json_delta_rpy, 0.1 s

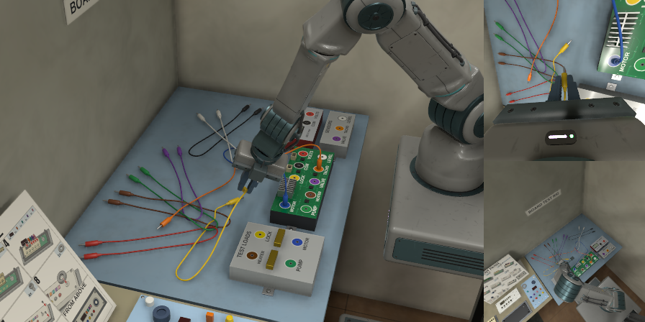R 494 65 113, 35 -15 -92, -93 -19 -33, 11. Base. Camera 215 1172 1008, 21 -78 -58, -96 -26 1

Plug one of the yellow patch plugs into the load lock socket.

{"arm": {"position": {"x": -1.5, "y": 5.5, "z": 5.2}, "rotation": {"roll": 3.9, "pitch": 0.2, "yaw": -1.1}, "grip": 0.00}}
